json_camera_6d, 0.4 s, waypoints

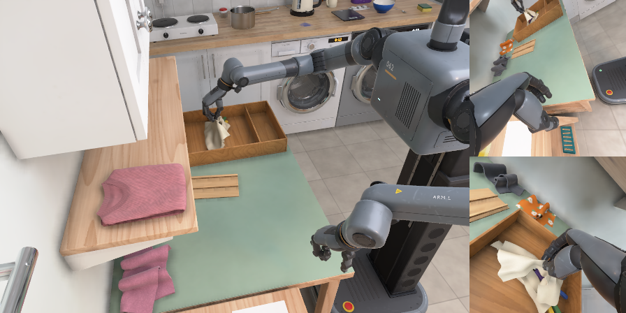R -83 -164 1385, 10 76 64, -98 19 -7, 0, tips 17 45 121, 24 57 124, 6 57 124, -13 53 121. L 249 258 822, 17 85 49, 56 33 -76, 43, tips 17 -17 124, 26 -77 125, 6 -76 125, -13 -40 67. Base. Camera 1699, -5 -77 -64
{"right": {"position": [-0.083, -0.164, 1.385], "rotation": [0.175, 0.622, -0.763, -0.980, 0.187, -0.072], "gripper": 0.000, "thumb": [0.017, 0.045, 0.121], "index": [0.024, 0.057, 0.124], "middle": [0.006, 0.057, 0.124], "ring": [-0.013, 0.053, 0.121]}, "left": {"position": [0.249, 0.258, 0.822], "rotation": [0.814, -0.403, 0.418, 0.556, 0.331, -0.762], "gripper": 0.043, "thumb": [0.017, -0.017, 0.124], "index": [0.026, -0.077, 0.125], "middle": [0.006, -0.076, 0.125], "ring": [-0.013, -0.040, 0.067]}, "base": [0.000, 0.000, 0.000]}

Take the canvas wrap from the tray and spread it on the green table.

{"right": {"position": [-0.109, -0.172, 1.372], "rotation": [0.175, 0.625, -0.761, -0.978, 0.200, -0.061], "gripper": 0.000, "thumb": [0.020, 0.061, 0.113], "index": [0.023, 0.044, 0.119], "middle": [0.006, 0.052, 0.122], "ring": [-0.013, 0.053, 0.121]}, "left": {"position": [0.249, 0.258, 0.822], "rotation": [0.814, -0.404, 0.418, 0.556, 0.331, -0.762], "gripper": 0.043, "thumb": [0.017, -0.017, 0.124], "index": [0.026, -0.077, 0.125], "middle": [0.006, -0.076, 0.125], "ring": [-0.013, -0.040, 0.067]}, "base": [0.000, 0.000, 0.000]}
